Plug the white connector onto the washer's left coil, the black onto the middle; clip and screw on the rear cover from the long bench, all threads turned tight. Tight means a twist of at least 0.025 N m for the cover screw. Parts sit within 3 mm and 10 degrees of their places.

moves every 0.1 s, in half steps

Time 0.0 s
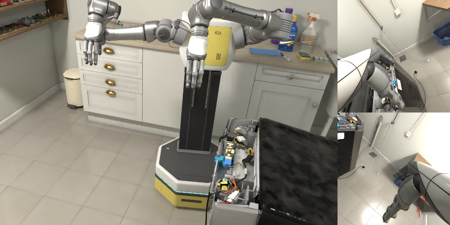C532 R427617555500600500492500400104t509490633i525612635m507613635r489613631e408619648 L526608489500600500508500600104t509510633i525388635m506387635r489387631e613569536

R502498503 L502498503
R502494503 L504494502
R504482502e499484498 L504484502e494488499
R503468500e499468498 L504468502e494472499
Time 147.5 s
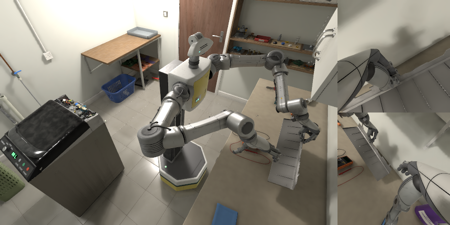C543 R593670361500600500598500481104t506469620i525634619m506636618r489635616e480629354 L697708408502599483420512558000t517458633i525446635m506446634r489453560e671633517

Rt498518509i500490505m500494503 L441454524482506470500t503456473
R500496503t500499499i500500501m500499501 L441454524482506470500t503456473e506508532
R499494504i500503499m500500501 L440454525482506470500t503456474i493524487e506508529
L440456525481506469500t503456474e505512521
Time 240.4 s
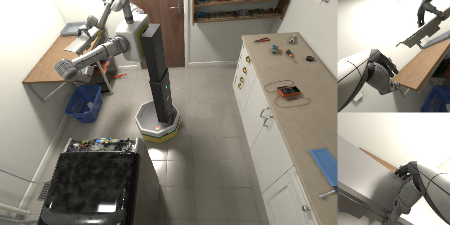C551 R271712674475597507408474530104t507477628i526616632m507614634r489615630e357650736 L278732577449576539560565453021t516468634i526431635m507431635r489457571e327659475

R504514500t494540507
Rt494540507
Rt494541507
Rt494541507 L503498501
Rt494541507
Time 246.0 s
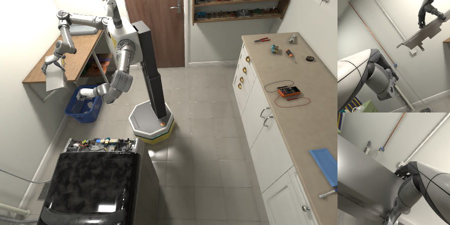C551 R243714542478597488414474456104t507477627i525615632m507614634r489615631e262651651 L317732478436576491576565510000t523452587i519449634m507453581r489457572e419659441

Rt495540507r499491502 B517504587
Rt495540507 B517503588
Rt495540507 B517503588
Rt495540507 B516503587
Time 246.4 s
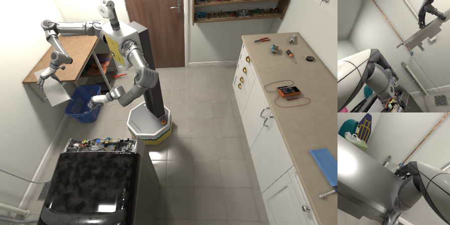C551 R257714498481597482428475435104t507477627i525615632m507614634r489615631e248651609 L345732455440576475571565529000t523452587i519449634m507453581r489457572e453659446

Rt495540507 B516504586
Rt495540507 B516503584
Rt495540507 B516503582
Rt495540507 B515503580
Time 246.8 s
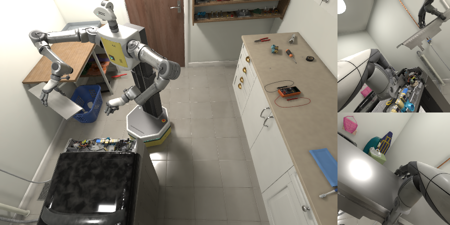C551 R281714462486597478447474419104t507477627i525615632m507614634r489615631e245651566 L376732441448576461561565545000t523452587i519449634m507453581r489457572e484659459

Rt495540507r500491502 B514503577
Rt495540507 B514503574
Rt495540507 B513503569
Rt495540507 B513502565
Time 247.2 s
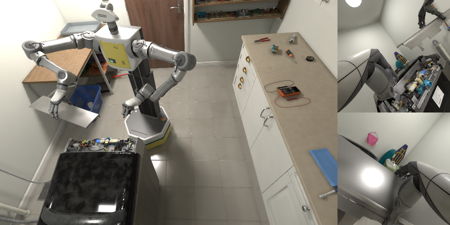C551 R308714436491597476465474410104t507477627i525615632m507614634r489615631e251651529 L406732436457576451550565557000t523452587i519449634m507453581r489457572e508659476

Rt495540507 B512502561
Rt495540507 B511502557
Rt495540507 B510502552
Rt495540507i498469504 B509501547
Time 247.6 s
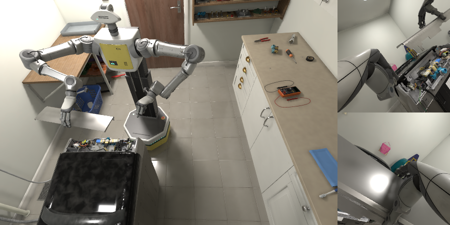C551 R332714420495597475480474405104t507477627i525615632m507614634r489615631e261651501 L428732436466576445540565565000t523452587i519449634m507453581r489457572e523659493

Rt495540507 B507501541
Rt495540507 B506501535
Rt495540507 B506501529
Rt495540507 B505501523
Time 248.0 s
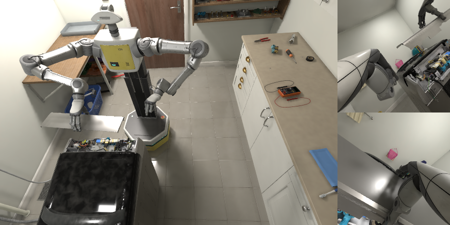C551 R348714412498597474489474404104t507477627i525615632m507613634r489615631e270651485 L442732438472576442534565568000t522452587i519449634m507453581r489457572e531659505

Rt495540507 B503501517
Rt495540507 B502500510
Rt495540507
Rt495540507
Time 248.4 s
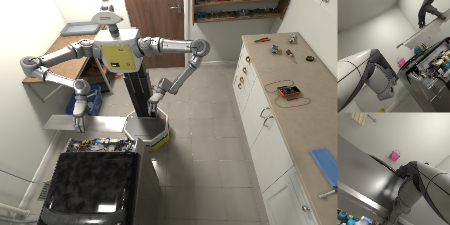C551 R352714410498597474492474404104t507477627i525615632m507613634r489615631e273651480 L445732438473576441532565569000t522452587i519449634m507453581r489457572e533659509

Rt495540507
Rt495540507
Rt495540507
Rt495540507
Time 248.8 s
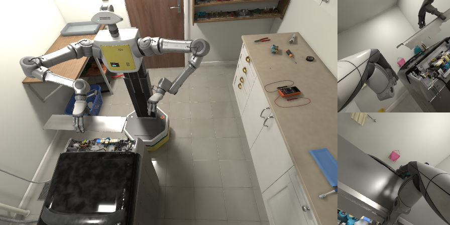C551 R352714410498597474492474404104t507477627i525615632m507613634r489615631e273651480 L445732438473576441532565569000t522452587i519449634m507453581r489457572e533659509

Rt494540507
Rt494540507
Rt494540507r501491502
Rt494540507
Rt494540507
R501502502t494540507r500491502 L493500503
R503514501t494540507 L480502504502496499500
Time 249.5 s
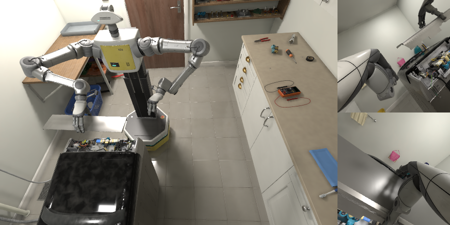C551 R352714410498597474492474404104t507477627i525615632m507613634r490615631e273652480 L445732438473576441532565569000t523452587i519449634m507453581r489457572e533659508

R507534497497498499500t494540507 L459510506504492499500
R512556493496496500500t494540507 L436518506506486498500
R518576491496496500500t494540507e519558477 L418526509507484497500e439560391
R520590490496496500500t494540507e523566476 L409530510509482496500e422566380
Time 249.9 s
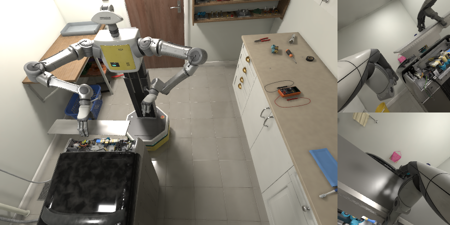C551 R355725408499596472494472404104t507477627i525615632m507613634r489615631e275661476 L433736439479579443527561574000t522452587i519449634m507453581r489457572e526668493

R522590491495494498500t494540507e524570480 L406530512511480496500e402572380
R523582493495494498500t494540507e522570485 L405530515511480496500e391574389
R517564495496496500500t494540507e519556488 L406526514509480496500e380576404
R510542498t494540507e514538492 L411526514509482496500e381572423
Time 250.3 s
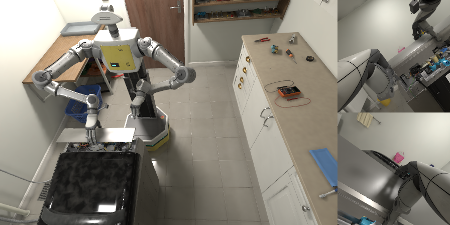C551 R360743406500595469497469405104t507477627i525615632m507613634r489615631e280674473 L414742441488584447517554582000t522452587i519449634m507453581r489457572e504683470

R504522500t494540507e507522497 L425522513507484497500e398560444
R503506501499498498500t494540507e504508499 L449514507504490499500e428536466
Rt494540507 L472506505502494499500
Rt494540507
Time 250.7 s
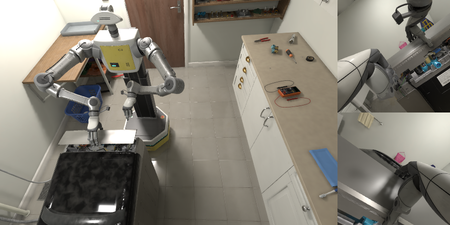C551 R360747405501595468498468405104t507477627i525615632m507613634r489615631e281677472 L403746442494586450511550586000t522452587i519449634m507453581r489457572e488692462

Rt494540507
Rt494540507
Rt494540507
Rt494540507
Rt494540507r499491502
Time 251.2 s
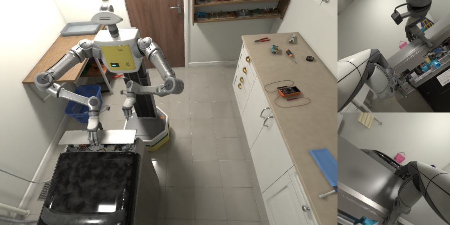C551 R360746405501595468498468405104t507477627i525615632m507613634r489615631e281677472 L403746442494586450511550586000t522452587i519449634m507453581r489457572e488692462

Rt494540507
Rt494540507 L501498504
Rt494540507
Rt494540507
Rt494540507r500491502
Rt494540507
R501500502t494540507
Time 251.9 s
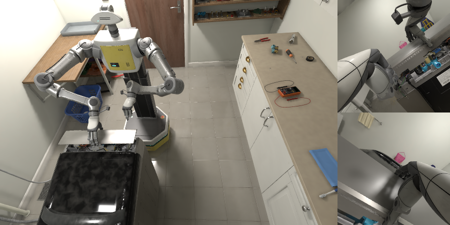C551 R360746405501595468498468405104t507477627i525615632m507613634r489615631e281677472 L403746442494586450511550586000t522452587i519449634m507453581r489457572e488692462

R501506502t494540507
R500516500498502501500t494540507
R499524498t494540507
R499530498498500501500t494540507
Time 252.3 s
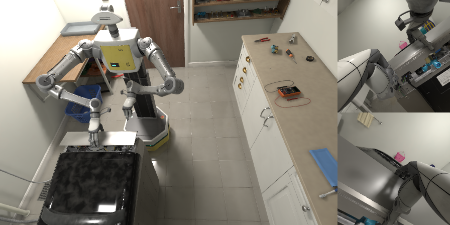C551 R360751404501595467497467405104t507477627i525615632m507613634r489615631e282680472 L403746442494586450511550586000t522452587i519449634m507453581r489457572e488692462

R501528497498500501500t494540507
R500520500498500501500t494540507
R500512500t494540507e507508497
Rt494540507e504502499
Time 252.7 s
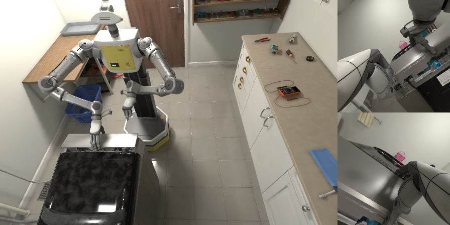C551 R361756404500594466497466406104t507477627i525615632m507613634r489615631e283684472 L403746442494586450511550586000t522452587i519449634m507453581r489457572e488692462

Rt494540507
Rt494540507
Rt494541507
Rt494541507
Rt494541507
R501496504t494540507
Rt494541507r501491502
Rt494541507
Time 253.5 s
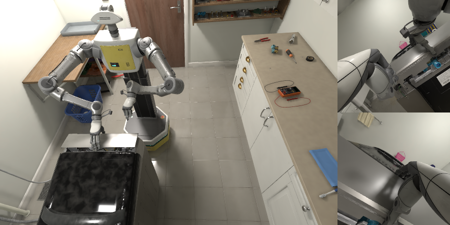C551 R361755404500594466497466406104t507477627i525615632m507613634r489615631e283684472 L403746442494586450511550586000t522452587i519449634m507453581r489457572e488692462

Rt494541507
Rt494541507
Rt494540507
R499498503t494540507
R499502503t494541507r500491502
R498508501498500501500t494541507
R498512501t494540507
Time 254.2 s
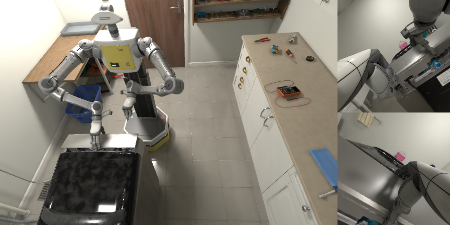C551 R361757404500594466497466406104t507477627i525615632m507613634r489615631e283685472 L403746442494586450511550586000t522452587i519449634m507453581r489457572e488692462

R498512501t494540507
R500508500t494540507
R500506500t494541507e507506497
R500504500t494541507e506504498
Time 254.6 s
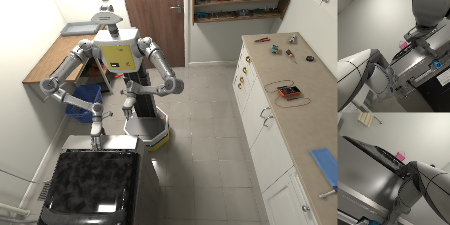C551 R360759403500594466497466406104t507477627i525615632m507613634r489615631e283687472 L403746442494586450511550586000t522452587i519449634m507453581r489457572e488692462

Rt494540507e506504498
R501498502t494540507i499469504
R501498502497500499500t494541507
Rt494540507
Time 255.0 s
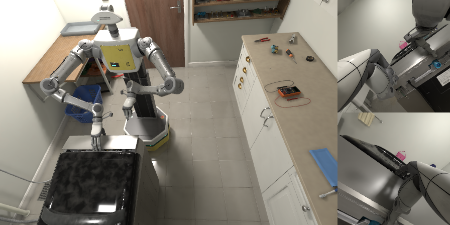C551 R361760403500594467497467406104t507477627i526615632m507614634r489615631e284687472 L403746442494586450511550586000t522452587i519449634m507453581r489457572e488692462

Rt494540507
R499500503t496520506i499485504m500493501r500495501
Rt500499500i500500501m500500501r500500501
R499498503i500501500m500501500r500501500
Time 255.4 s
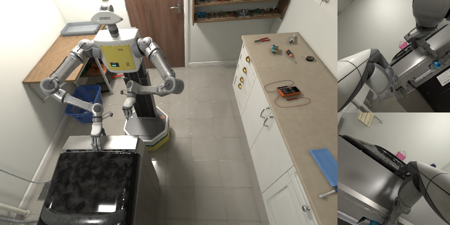C551 R361760403501594467497467406104t507475627i526617632m507614634r489616631e283688472 L403746442494586450511550586000t522452587i519449634m507453581r489457572e488692462

Rt500499500i500500499m500501499r500501499
Ri500500499
Rt500498498i500500499m500500498r500500499
Rt500497495i500501498m500501498r500501499
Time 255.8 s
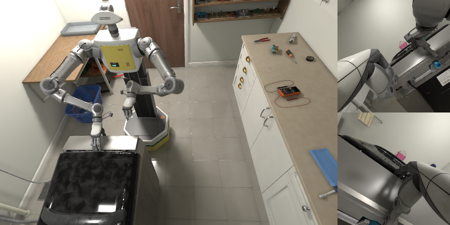C551 R360760403501594466497466406104t507472625i526618631m507617632r489617629e283688472 L403746442494586450511550586000t522452587i519449634m507453581r489457572e488692462

Rt500499496m500501498
Rt501502498i500501499
Rt501504500
Rt501505501
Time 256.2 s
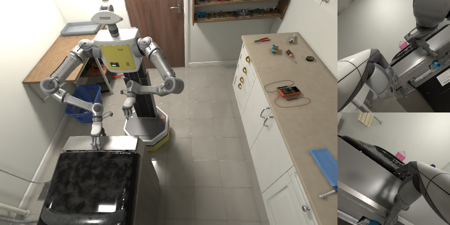C551 R360760403501594466497466406104t507471621i526619629m507618631r489619629e283688472 L403746443494586450511550586000t522452587i519449634m507453581r489457572e488692462

Rt501505502
hold
hold
R499496498t500504502
R499490498e505492496
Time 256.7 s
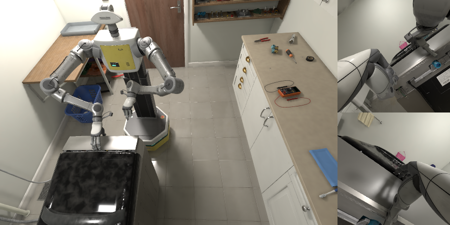C551 R360759403501594466497466406104t507472622i526619629m507618631r489619629e283688472 L403746442494586450511550586000t522452587i519449634m507453581r489457572e488692462

R500482500e501488497
R500474504e497484499
R501462508e499474496
R502452510t500498500i500503499m500502500r500501499
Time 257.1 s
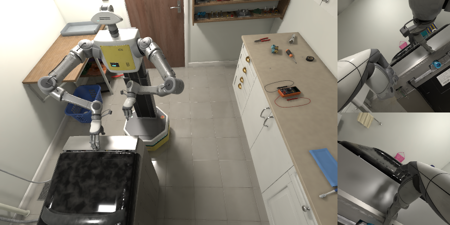C551 R361753404501594465497465406104t507476624i526619629m507618631r489619629e283684472 L403747442494586450511550586000t522452587i519449634m507453581r489457572e488692462

R499454509t499495499i499507496m500506497r500504497
R499464507t499495500i499507496m500509495r500508495
R500480506t499496500i499506497m499508495r500509494
Rt500499501
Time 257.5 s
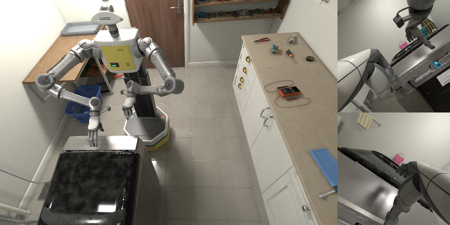C551 R361747405501594465497465406104t506471624i525627625m507627626r489627623e281679472 L403746442494586450511550586000t522452587i519449634m507453581r489457572e488692462

Rt500501501
Rt500502501
R497498503t500502501 L499496503
R488492507503498501500 L499484503
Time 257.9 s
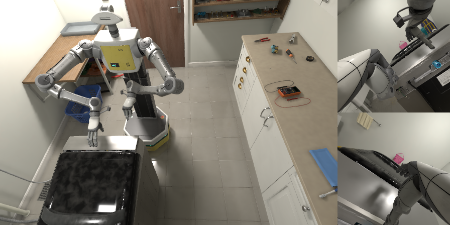C551 R360747405500594466497466406104t507473625i525628625m506628625r489629622e281679472 L403746442494586450511550586000t522452587i519449634m507453581r489457572e488692462

R474484515504496500500 L496470500
R450468526509490501500e449456529 L484460491501506497500
R427458538514486503500e429436550 L467460481503512497500
R414450543517484504500e426428562 L445476464507520495500
